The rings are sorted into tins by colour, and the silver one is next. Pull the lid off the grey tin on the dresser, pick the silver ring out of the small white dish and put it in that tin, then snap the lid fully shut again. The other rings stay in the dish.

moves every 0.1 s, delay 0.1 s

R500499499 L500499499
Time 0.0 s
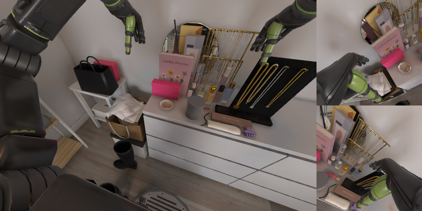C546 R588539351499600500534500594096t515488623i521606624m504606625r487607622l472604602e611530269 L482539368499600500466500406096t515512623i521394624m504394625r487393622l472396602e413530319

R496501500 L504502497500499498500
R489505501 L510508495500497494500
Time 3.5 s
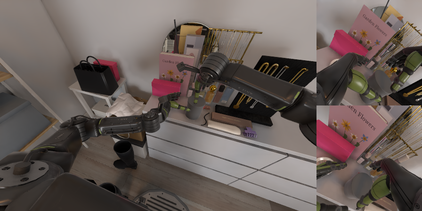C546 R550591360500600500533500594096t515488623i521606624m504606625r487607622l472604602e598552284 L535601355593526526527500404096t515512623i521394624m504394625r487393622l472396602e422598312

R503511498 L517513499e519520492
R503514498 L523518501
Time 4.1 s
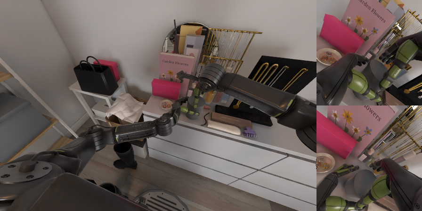C546 R552601360500600500533500594096t515488623i521606624m504606625r487607622l472604602e599557283 L550612357593526526527500404096t515512623i521394624m504394625r487393622l472396602e438610308

R499507499 L513506502
hold
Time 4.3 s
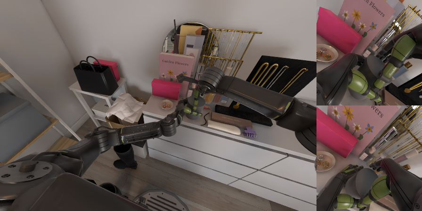C546 R551602360500600500533500594096t515488623i521606624m504606625r487607622l472604602e599557283 L553613358593526526527500404096t515512623i521394624m504394625r487393622l472396602e440610307

L501500499
hold
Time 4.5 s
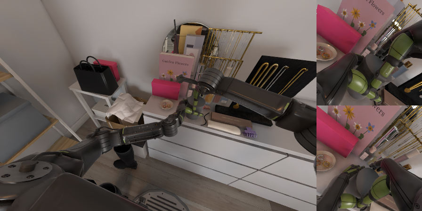C546 R551603360500600500533500594096t515488623i521606624m504606625r487607622l472604602e599558283 L553614358593526526527500404096t515512623i521394624m504394625r487393622l472396602e442611307

Rt500511501i500489501m500488500r500488500l500491504 Lt500489501i500511501m500512500r500512500l500509504
R500499499
Rt500512501i500488501m500488500r500489500l500493504 Lt500487501i500513501m500512500r500512500l500507504
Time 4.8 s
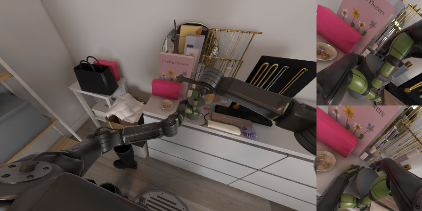C546 R551603360500600500533500594096t515490624i521603625m504604625r487604622l472603603e599558283 L554614358593526526527500404096t515510624i521397625m504396625r488396622l472397603e442611307

Rt500501500i500501500m500500499r500495500l500496502 Lt500495501i500501500m500501500l500504502
Rt500518502i500493501m500496500 Lt500480501i500509501m500504500r500505500l501504502
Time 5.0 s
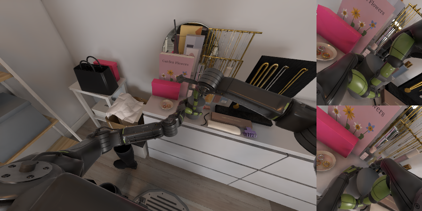C546 R551603360500600500533500594086t515496624i521596625m504597625r488595622l472596606e599558283 L554614358593526526527500404081t515501624i521406625m504405625r488405622l472404606e442611307

Rt501536500i499483501m500491500 Lt502462497i499518501m500509500
Rt503549495i499474501m500486500 Lt503452492i499526499m500513499r500506500
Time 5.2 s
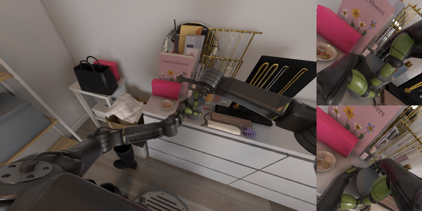C546 R551603360500600500533500594086t515497624i521597626m504597625r488593622l472594607e599558283 L554614358593526526527500404079t515500625i521406626m504406625r487406622l472406607e442611307

Rt503548495m500485500r500499500 Lr500508500
R501498499t502548494i499473500m500483500r500493500l501499501 Li500527499m500514499l500502501
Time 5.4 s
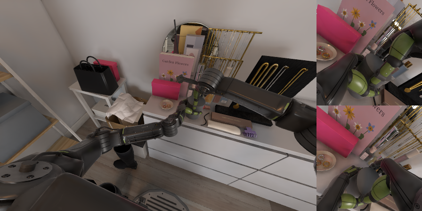C546 R551603360500600500533500594082t515500625i521596626m504598625r487593622l472594607e599558283 L554614358593526526527501404075t516496625i521407625m504406625r487405621l473408608e442611307

R501497500i499472500 Lt502457493i500525500
R501495500t502547493m500483499 L499500499t501460494i500523500m500512499
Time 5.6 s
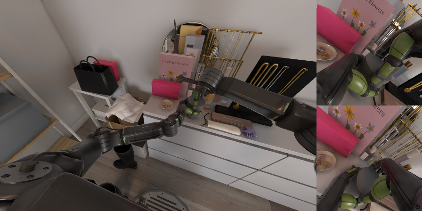C546 R551603360500600500533500594082t516500625i521596626m504597625r487592622l472594608e599558283 L554614358593526526526501404075t516497625i521407625m504407625r487406621l473408608e442611307

R500493499r501494500 Lt501463495i499521500m500511499
R500491499 L499501499t500465496i499520500m500510499
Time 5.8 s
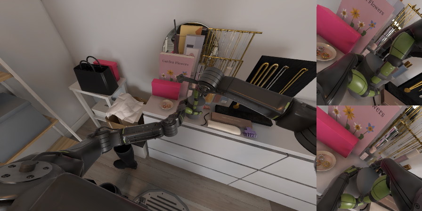C546 R551602360500600500533500594082t516500625i521596626m504597625r487592622l473591609e599557283 L554614358593526526526501404075t516497625i521407625m504407625r487406621l473408608e442611307

R500489499 L499502499499499500500t499466496i499519500
R499491499 Lt499468497i500518501m500509500r501506501
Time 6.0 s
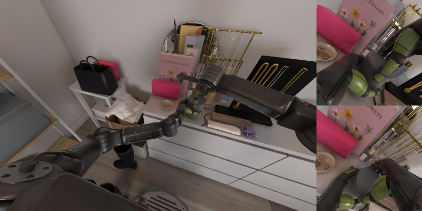C546 R552600360500600500533500594082t516500625i521596626m504597625r487592622l473591609e599557283 L554614358593526526527501404075t517497625i521407625m504407625r487406621l473409609e442611307

R500489499 L500499499t499470498i500517501m500508500
R500486499 Lt499471498i500515501
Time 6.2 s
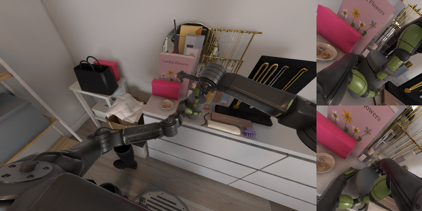C546 R552598360500600500533500594082t516500625i521596626m504597625r487592622l473591609e599556284 L554614358593526526527500404075t516498625i521408625m504407625r488406621l473409609e442611307

R500484499e500496500 Lt498472498r500505500
R499487499 L500498499
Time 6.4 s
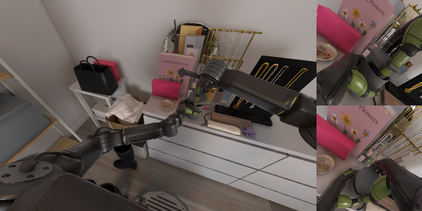C546 R552595360500600500533500594082t516500625i521596626m504597625r487592622l473591609e599554283 L554614358593526526527500404076t516498625i521407625m504407625r488406622l473409609e442611307

R499493499
Rt500547493r501494500
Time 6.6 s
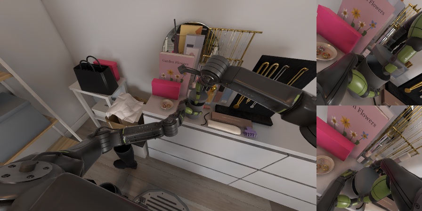C546 R551592360500600500533500594082t516500625i521596626m504597625r487592622l473591609e599553284 L554614358593526526527500404076t515498624i521408626m504407625r488406622l473409608e442611307

hold
hold
R506494493 Lt500486501i500507501m500504500r500503500
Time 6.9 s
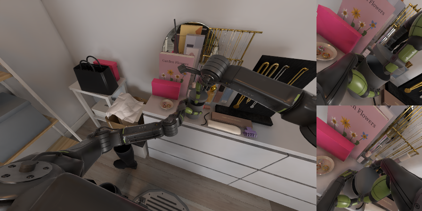C546 R551592360500600500533500594082t516500625i521596626m504597625r487592622l473591609e599553284 L554614358593526526527500404076t515498624i521408626m504407625r487406621l473409608e442611307

R513489487 Lt501500500i500501500m500501500r500501500l500501500
R521487481 Lt500502500i500498500m500498500r500498500l500498499
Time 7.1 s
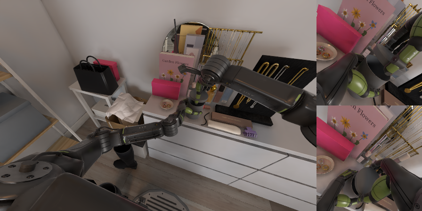C546 R552592359500600500533500594082t516500625i521596626m504597625r487592622l473591609e600553283 L554614358593526526527500404076t515498624i521408626m504407625r487406621l473409608e442611307

R527488477
R532490475 Lt499501500i500496500m500496500r500496500l500497499
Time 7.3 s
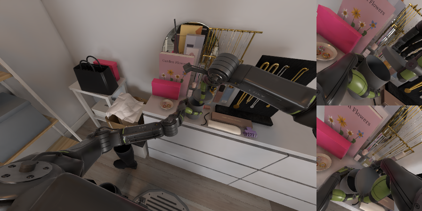C546 R557589355500600500533500594082t516500625i521596626m504597625r487592622l473591609e604551279 L554614358593526526527500404079t515501624i521407625m504407625r487406621l473410609e442611307

R533492476 L498498499t500499500i500499500m500498500r500498500
R533494477 L491495497t500512499i500492500m500489500r500490500l500488494
